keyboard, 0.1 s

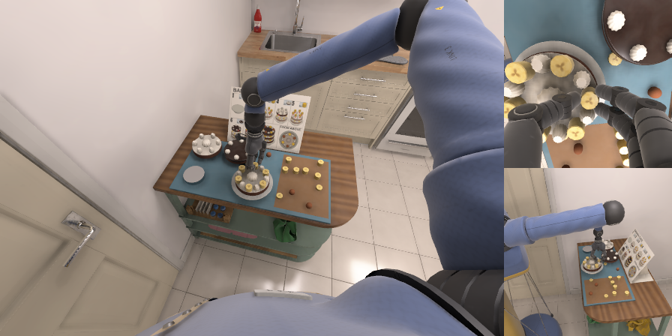R 11 699 586, 1 100 0, 41 -1 91, 19, tips 0 -21 177, 15 20 177, -15 21 178. Base. Head -8 51. Camera 1635, 0 78 62, 100 0 0

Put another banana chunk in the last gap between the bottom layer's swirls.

> x3 thumb 0 -2 1 middle 0 2 1
